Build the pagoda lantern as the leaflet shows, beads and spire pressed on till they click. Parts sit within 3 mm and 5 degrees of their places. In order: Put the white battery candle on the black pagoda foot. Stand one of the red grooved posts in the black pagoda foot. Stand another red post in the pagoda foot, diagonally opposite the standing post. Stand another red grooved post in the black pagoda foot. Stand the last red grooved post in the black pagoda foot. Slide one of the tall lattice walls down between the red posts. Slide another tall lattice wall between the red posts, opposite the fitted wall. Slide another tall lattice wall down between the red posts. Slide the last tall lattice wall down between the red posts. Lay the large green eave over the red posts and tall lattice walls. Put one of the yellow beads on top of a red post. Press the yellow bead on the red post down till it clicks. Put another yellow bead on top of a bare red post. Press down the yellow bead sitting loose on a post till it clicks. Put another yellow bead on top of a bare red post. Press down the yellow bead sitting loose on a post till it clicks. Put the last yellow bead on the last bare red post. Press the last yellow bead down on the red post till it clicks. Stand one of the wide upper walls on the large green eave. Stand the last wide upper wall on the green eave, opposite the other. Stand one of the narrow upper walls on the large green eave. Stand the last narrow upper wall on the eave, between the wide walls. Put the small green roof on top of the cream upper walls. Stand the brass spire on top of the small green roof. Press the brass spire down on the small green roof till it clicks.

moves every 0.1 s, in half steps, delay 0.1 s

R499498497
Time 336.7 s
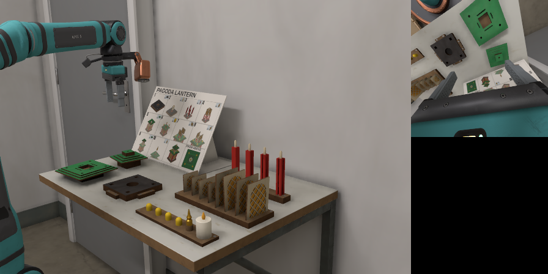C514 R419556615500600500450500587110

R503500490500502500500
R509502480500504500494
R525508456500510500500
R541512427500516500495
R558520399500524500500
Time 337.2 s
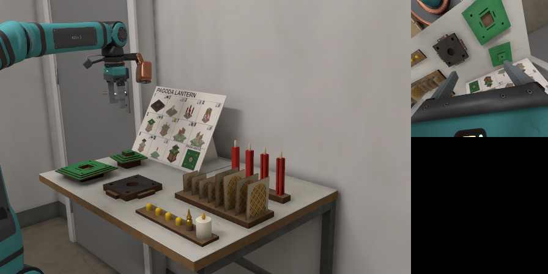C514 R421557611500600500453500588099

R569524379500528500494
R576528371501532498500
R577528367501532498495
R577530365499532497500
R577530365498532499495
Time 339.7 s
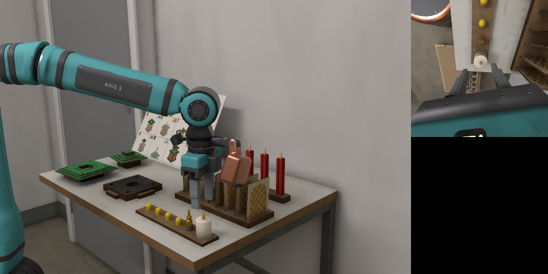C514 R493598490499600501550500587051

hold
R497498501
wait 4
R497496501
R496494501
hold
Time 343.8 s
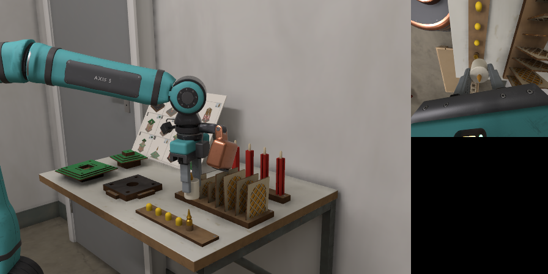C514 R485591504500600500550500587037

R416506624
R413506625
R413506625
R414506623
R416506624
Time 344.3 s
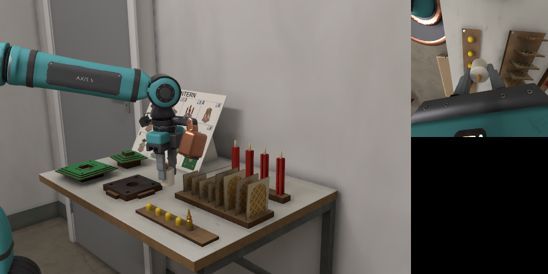C514 R465593533501600499550500587037

R416506624
R415506626
R414506623
R414510621
R422520611
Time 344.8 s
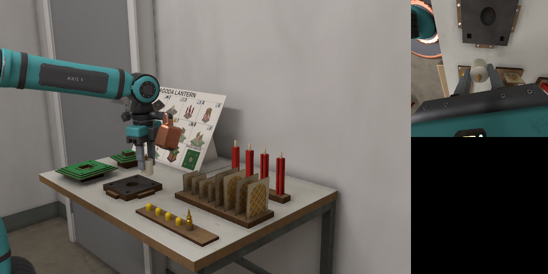C514 R449594557501600499550500586037

R432534598
R451552572
R468566546
R482560522
R491542508
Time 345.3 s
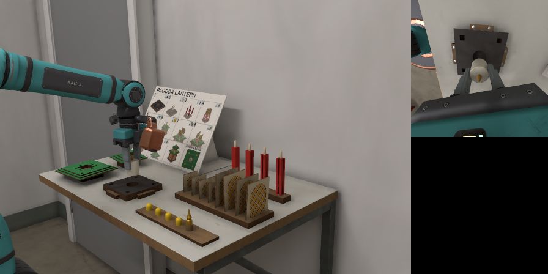C514 R436604576500600500550500587037

R496520501
hold
R500500500
hold
hold
hold
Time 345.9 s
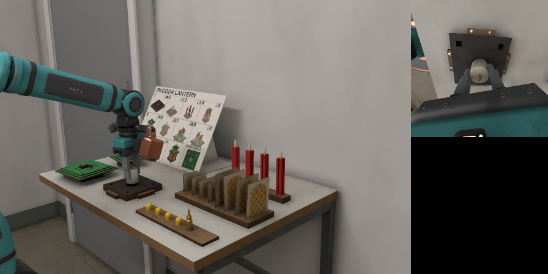C514 R436608577500600500550500587037

hold
R499498497
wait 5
R499506497
R497514497
R497522497
R497526497
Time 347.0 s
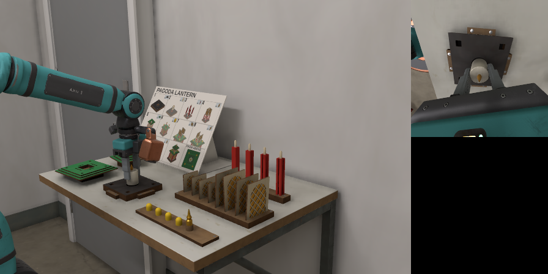C514 R436610577500600500550500587037

R498524499
R500518500
R500510500
hold
hold
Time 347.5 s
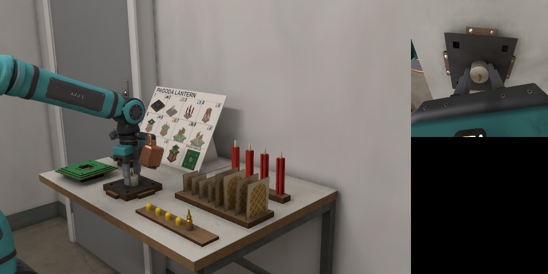C514 R436614577500600500550500587037

R498500499500500500510
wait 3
R499498497
hold
hold
R498484499
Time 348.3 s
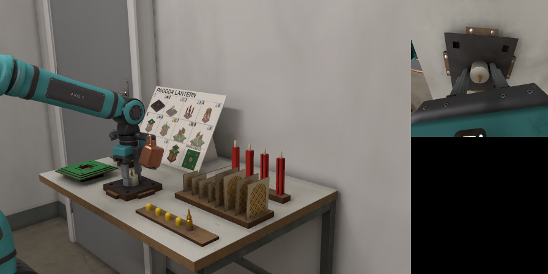C514 R436614576500600500550500587047

R498466499
R498434499
R503408499
R516392495500502500500
R537390491500504500497
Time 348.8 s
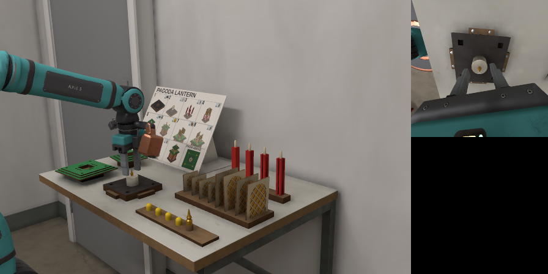C514 R436600576500600500550500586047

R571410481500506500500
R601432474498508499500
R626454467498510499500
R640464465498510499500
R645468463500510500500
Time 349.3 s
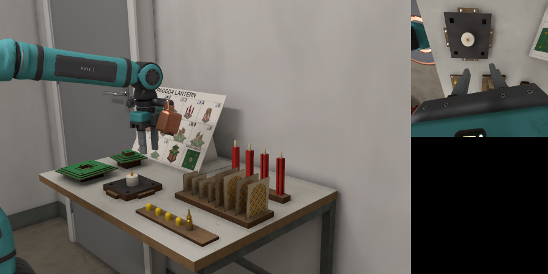C514 R457586571500600500555500583044

R647470462500510500496
R647470462500512500500
R647470462499512497500
R647470462499512497500
R647470462499512497497
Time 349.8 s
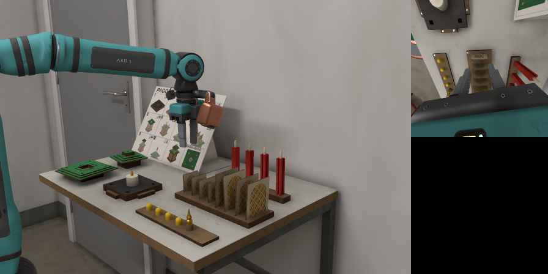C514 R488579564500600500562500579040

R646472464500512500500
R646472464500510500500
R646470464500510500500
R646470464499512497497
R645470463499512497500
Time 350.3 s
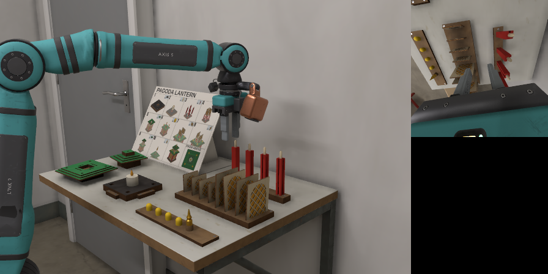C514 R517574557499600500567500574034

R642472464499512497500
R629484466500510500500
R612502471500508500500
R580530480500506500500
R552552488
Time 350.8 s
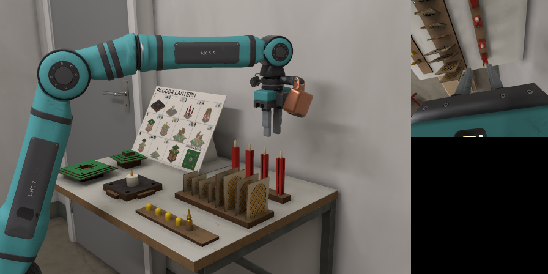C514 R546572549499600500573500568034

R523552495
R507538498
R499518502
R497506501
hold
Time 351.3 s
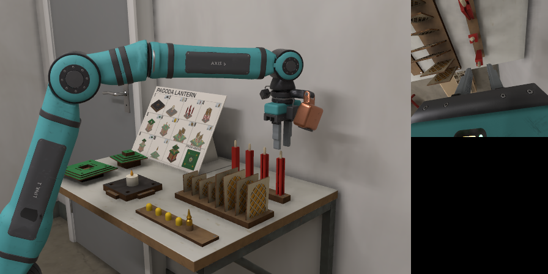C514 R550579548500600500574500568034

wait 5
R495496503
hold
hold
R497498501
hold
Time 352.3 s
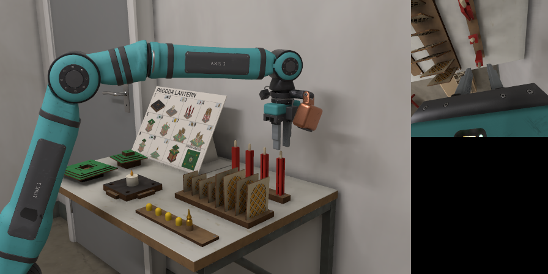C514 R550580549500600500574500568034

hold
R496508501
R496524501
R496546501
R497564501
R497576501
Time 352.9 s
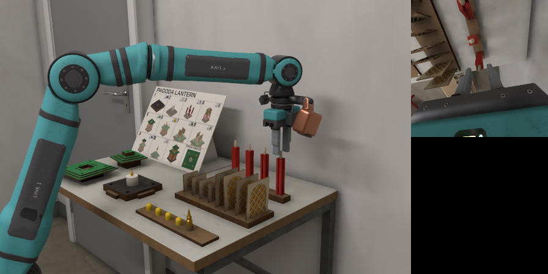C514 R549587549499600500574500568034

R497578501
R497564501
R496546501
R496524499
hold
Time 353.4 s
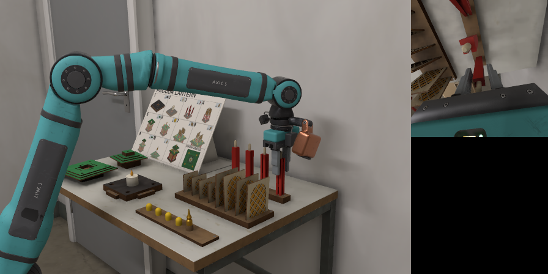C514 R549600549499600500574500568034

R498500499
hold
R497496501501500498466
hold
R497496501
hold
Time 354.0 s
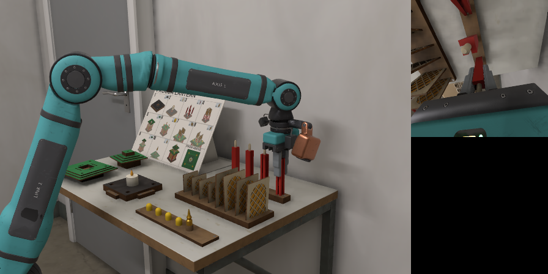C514 R549600549500600500574500568018

hold
hold
R497484501
R497466501
R497440501
R498416499
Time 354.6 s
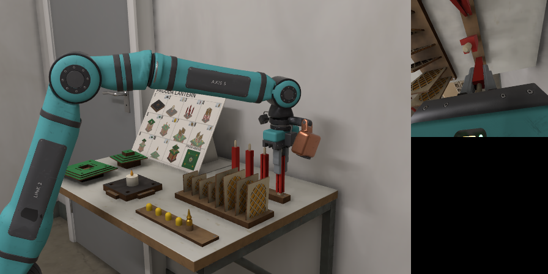C514 R549596549500600500574500568018

R498386499
R496364501
R485354506
R471358512
R442382523
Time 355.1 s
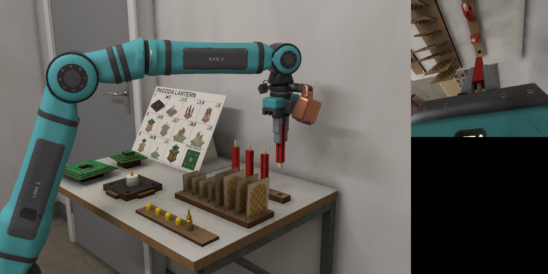C514 R548569549500600500574499568018

R414412533
R385450544
R365476553
R356494556
R351498557499500502500
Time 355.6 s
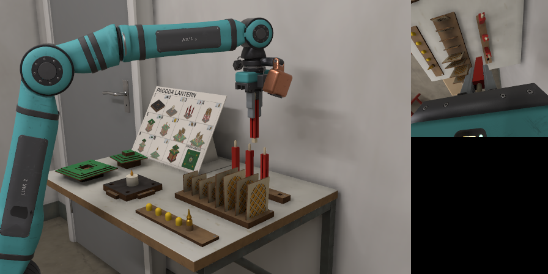C514 R528558557501600500574499568018

R351500557
R353500557
R353500557
R353498557
R351498557
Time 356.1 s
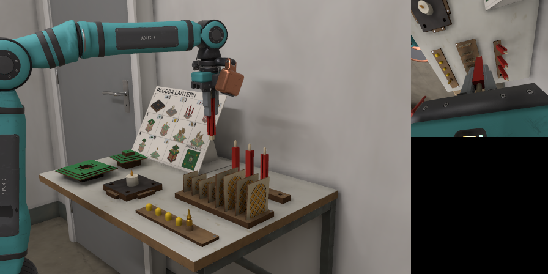C514 R494559571500600500574500568018

R351498557
R351500557
R354502555
R356512556
R358524555
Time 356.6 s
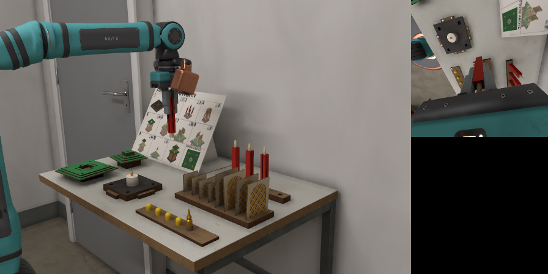C514 R462559583501600499574500568018

R368550552
R380576545
R406606537
R428624527
R457628515
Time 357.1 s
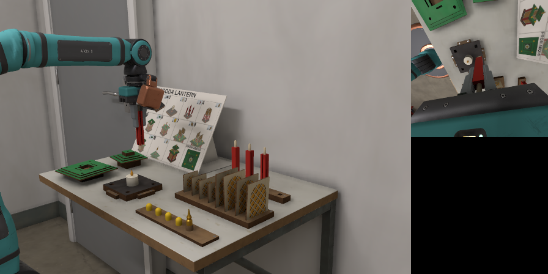C514 R440574592500600500574500568018

R477616507
R491582501
R496550501
R498522499
hold
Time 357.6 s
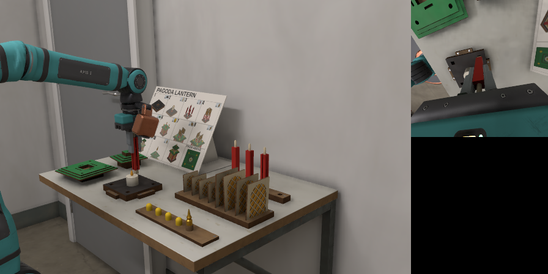C514 R436594594500600500574500568018

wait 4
R499498497
R501498496
hold
hold
hold
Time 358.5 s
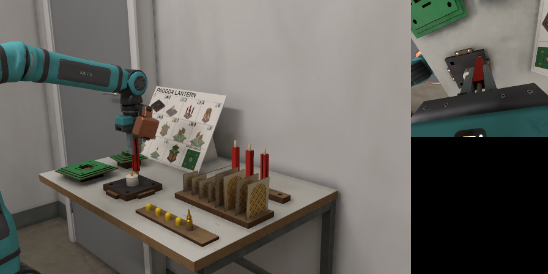C514 R436594593500600500574500568018

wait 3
R496504499
R496512499
R496520499
R499524497
R499522497
R499516497
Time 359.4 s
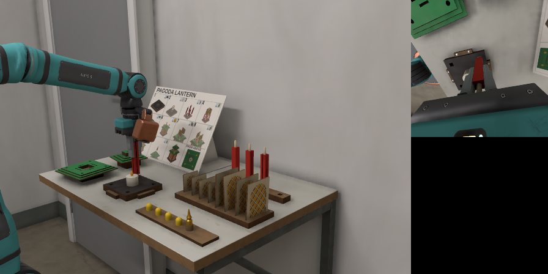C514 R436598593500600500574500568018

R498508499
hold
hold
hold
R499498497500500500510
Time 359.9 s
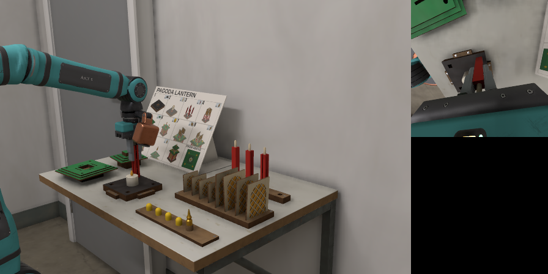C514 R436600593500600500574500568018

hold
hold
R500498500
hold
hold
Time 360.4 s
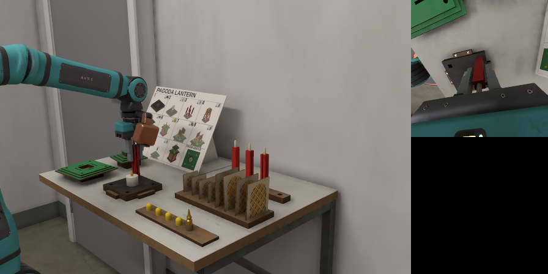C514 R436600593500600500574500568028

hold
hold
hold
hold
R499484497
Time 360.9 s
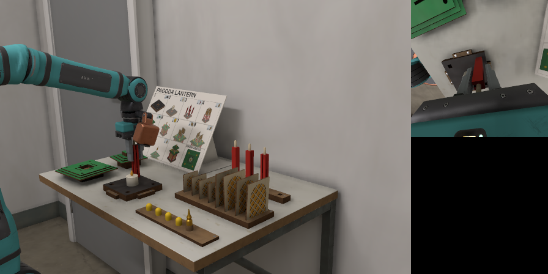C514 R436600594500600500574500568028

R499464497
R499432497
R498404499
R501382498
R507376498500496500500
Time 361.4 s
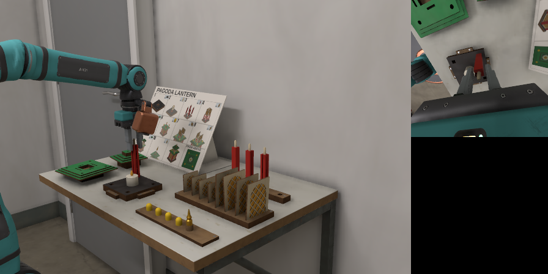C514 R436585594500600500574500568028

R527390494500486500500
R551412491500472500500
R587446486500452500500
R617472483500436500503
R639488480500424500500
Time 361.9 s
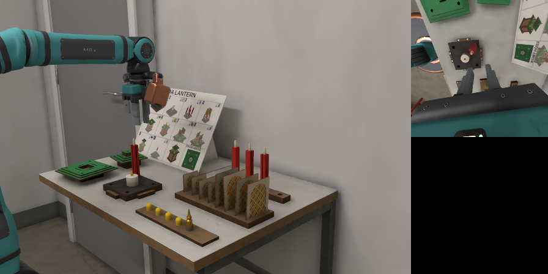C514 R446569592500600500560500580028

R648494477500420500500
R653496476501416498500
R655498477501416498500
R655496477501416498500
R655496477501416498500
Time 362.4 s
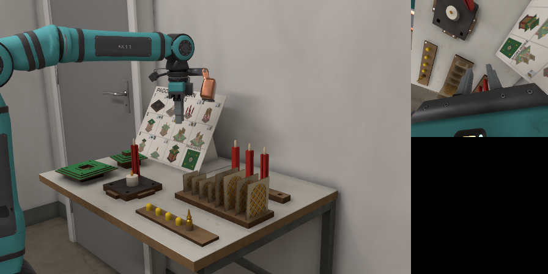C514 R481568587499600500498500600031

R655496475501416498500
R653500476501416498500
R638508477501424498500
R615520483501436498500
R580544486501454498500
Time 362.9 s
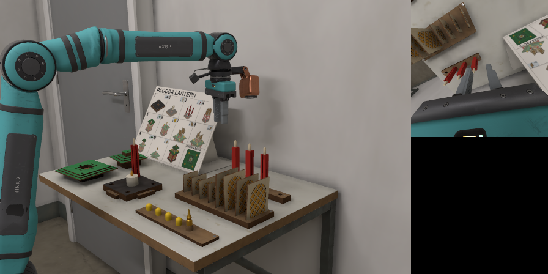C514 R512569583500600500443499582031

R551562491501472498500
R525560495500486500500
R509542497
R501520498
R498508499
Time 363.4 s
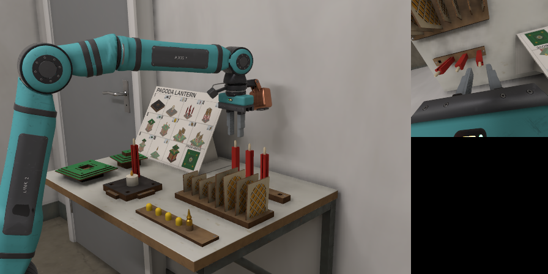C514 R519579582499600500433499574031

hold
hold
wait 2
R498510499
R497524501
R497548501
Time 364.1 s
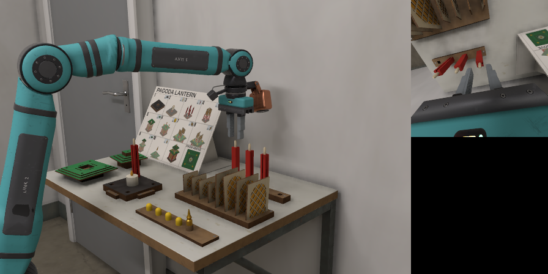C514 R519581582500600500433499574031

R497564501
R498576499
R498578499
R498564499
R498546499
